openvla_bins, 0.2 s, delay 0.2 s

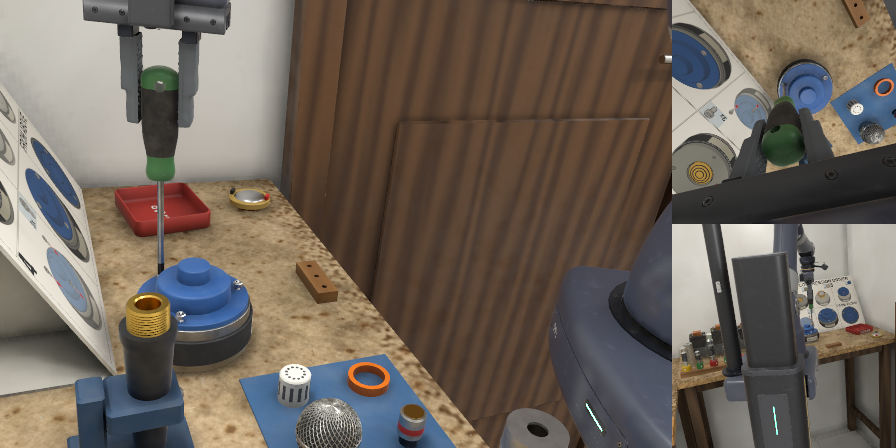R -154 -100 578, -11 90 43, 99 8 9, 33. Camera 392, 11 -90 -42

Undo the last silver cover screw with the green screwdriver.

128 128 128 137 49 90 54
